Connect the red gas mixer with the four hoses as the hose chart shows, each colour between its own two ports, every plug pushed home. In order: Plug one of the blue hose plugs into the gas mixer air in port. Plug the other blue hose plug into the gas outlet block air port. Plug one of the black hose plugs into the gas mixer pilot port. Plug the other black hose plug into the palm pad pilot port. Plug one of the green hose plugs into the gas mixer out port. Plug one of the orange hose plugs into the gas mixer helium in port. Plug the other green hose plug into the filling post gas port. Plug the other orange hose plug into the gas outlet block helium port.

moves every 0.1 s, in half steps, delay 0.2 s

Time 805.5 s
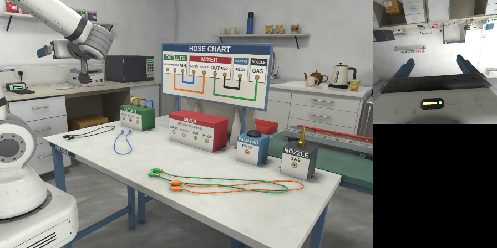C515 R397501472428516568431501427110e375449380

hold
B504500501
B513500505
B525500511
B536501518
B544501525
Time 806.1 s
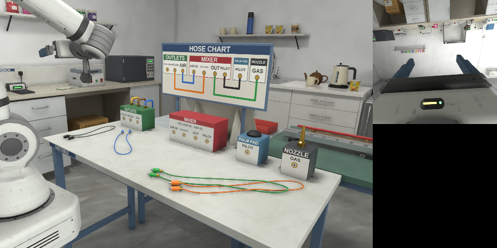C515 R399501475428516568431501427110e377449382

B549501528
B549501529
B546501529
B537501527
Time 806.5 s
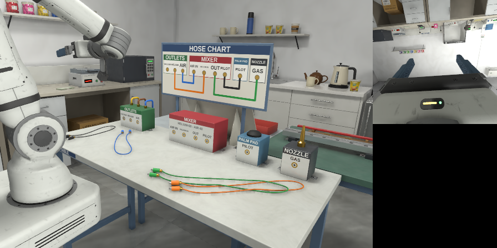C515 R405501490426516565434501424110e386449395

B526501522
B513502514
hold
hold
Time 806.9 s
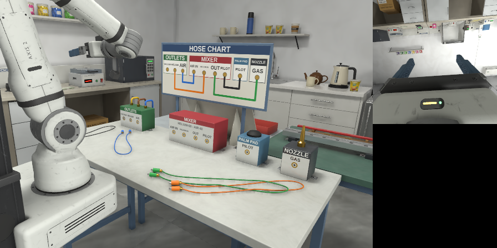C515 R408501502422516561438501421110e394449407

hold
hold
hold
hold
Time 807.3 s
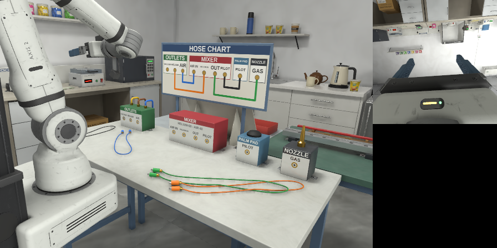C515 R408501502422516561439501421110e395449408

hold
hold
R500502500 B500500500
R500514500e500514500
R500530500e500532500
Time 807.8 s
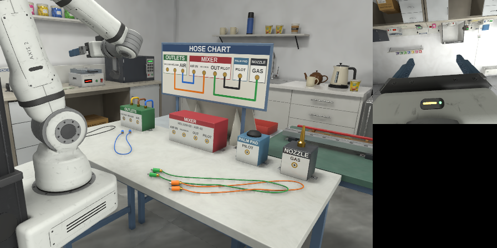C515 R408501502422516561439501421110e395449408

R500546500e501544502
R500554500e504544505
R500554500e504544505
R500548500e501544502
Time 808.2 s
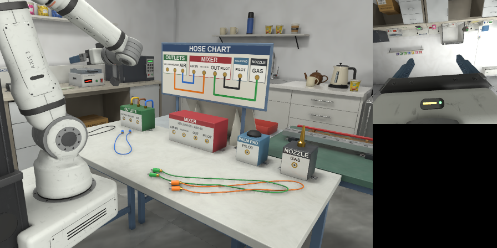C515 R408508502422516561439501421110e395454408

R500542500e500544500
R500542500e499544498
R500540500e499544498
R500532500e496546495
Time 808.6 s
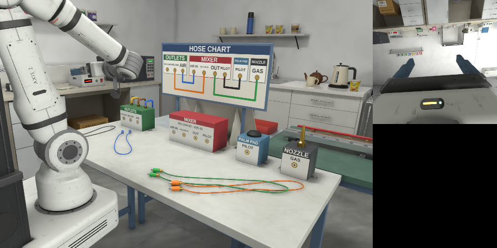C515 R408518502422516561439501421110e396463409

R500518500e495534494
hold
hold
hold
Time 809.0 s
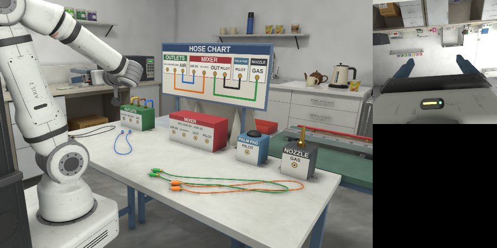C515 R408524502422516561439501421110e395472408

hold
hold
R501502502500500497500
R501504504501500494495
R501510514504500486500
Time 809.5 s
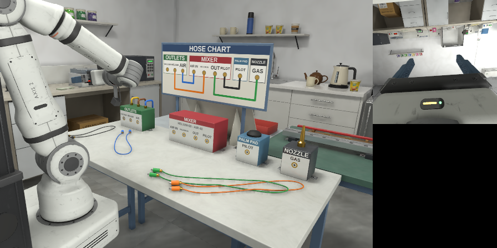C515 R408524502422516561439501421110e395472408

R502518524505500475486
R502528537508498462500
R503534544509496451486
R505540550511494444500
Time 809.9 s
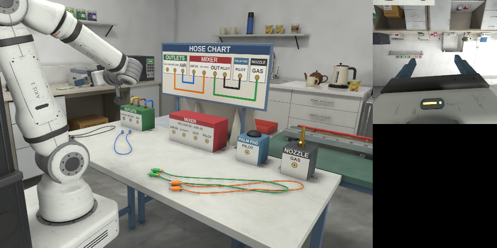C515 R408526506425524561440511421096e396472408

R507540553510492440490
R506542555510490440500
R506542555507488440490
R507542553506486441500
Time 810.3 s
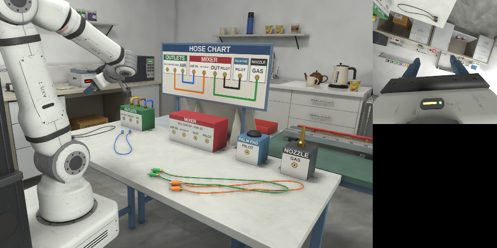C515 R409534516435547560454538420077e401471408

R510540554505484439490
R510540554503482441500
R509538552502480442490
R509540552498478444500
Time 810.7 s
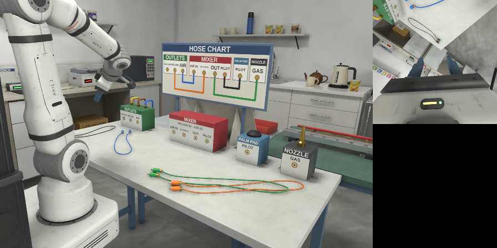C515 R411543527453569556483555418059e408470412

R509538552496476444490
R512538552496474444500
R512536552494474445492
R510538554494470448500
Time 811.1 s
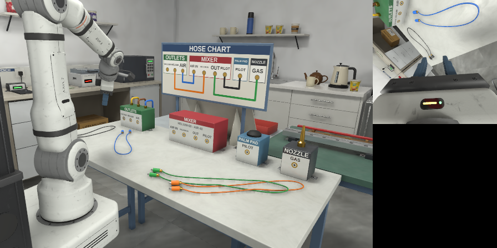C515 R412550538475584549519554418040e413468422

R508540558492466452500
R508544566495460460500
R506546573499454467500
R503548580500448474500
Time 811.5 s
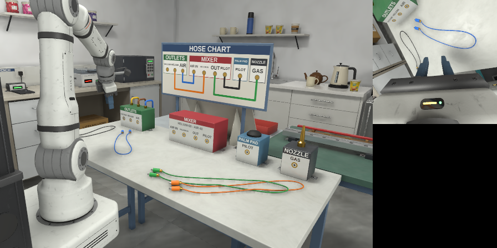C515 R414558549496591541554537424033e414469437

R502550584501444476497
R502550584502442477500
R502550584504442479500
R502550584505442481500
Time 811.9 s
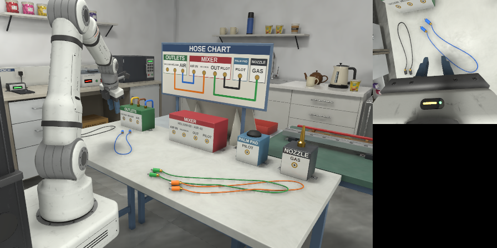C515 R415568566498592540584524451033e414473456

R503552586505442481500
R500552582505444481500
R501552580505448481500
R499554571503458485500
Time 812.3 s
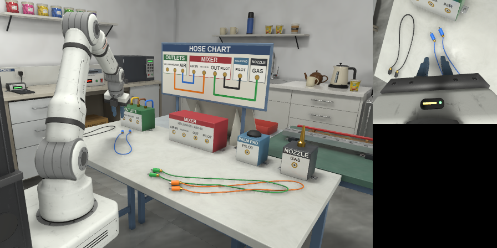C515 R415579583494591540599511489030e415481475

R497554559504468489500
R496548542503480495500
R497538525
R497522513502498499500
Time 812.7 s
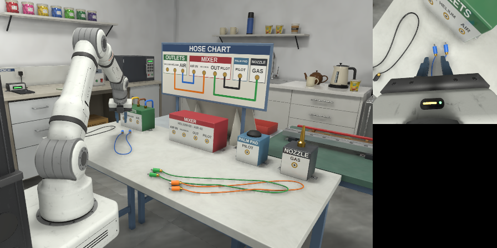C515 R415590596492591540599501517030e416491490

R499510506
hold
hold
hold
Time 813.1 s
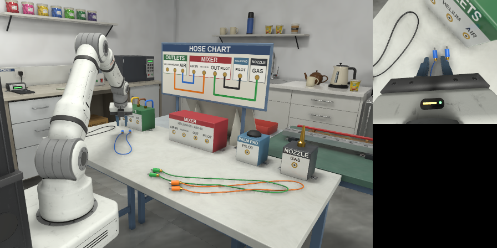C515 R414594599492591540598500519030e416495495

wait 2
R500502500
R498506501
R498518504500498500500
R498528507500496500500
R498538510500496500500
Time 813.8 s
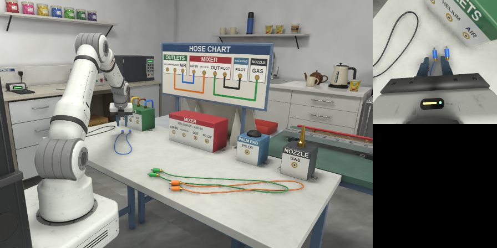C515 R414595599492591540598500519030e416495495

R497540513502496499500
R497534513
R498526510
R498514507
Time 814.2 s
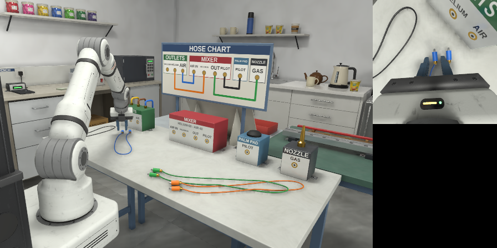C515 R414602601491591540598500522030e416499499

R498508504
hold
hold
R500498500501500502471
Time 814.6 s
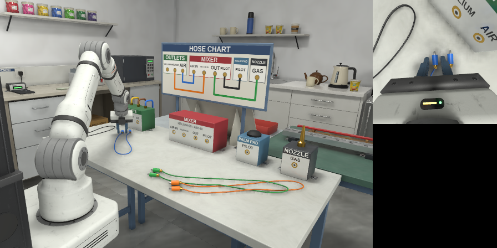C515 R413605603491591541598499522030e416501501

hold
R502500499
hold
hold
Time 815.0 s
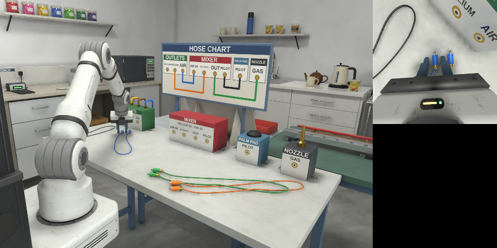C515 R413605603491591541598500522028e416501501

hold
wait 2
R499496498
R499492498
R503482497
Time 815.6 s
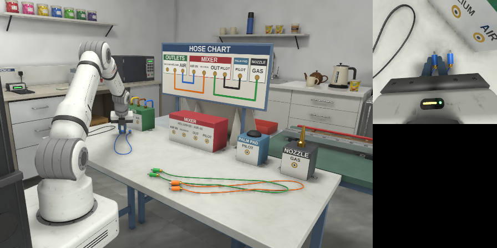C515 R414606603491591541598500522013e416501501

R508470494497504500500
R522454479497512500500
R538446464497520500500
R560448443496528501500
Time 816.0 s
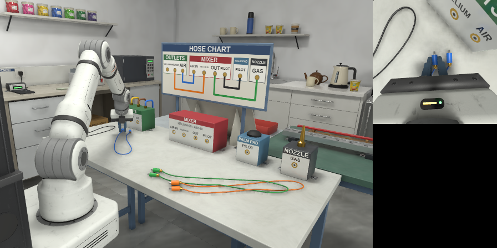C515 R414602602491591541598500521013e416500499

R574458429496536501500
R585470420498542501500
R588480415500544503500
R592490414501544504500
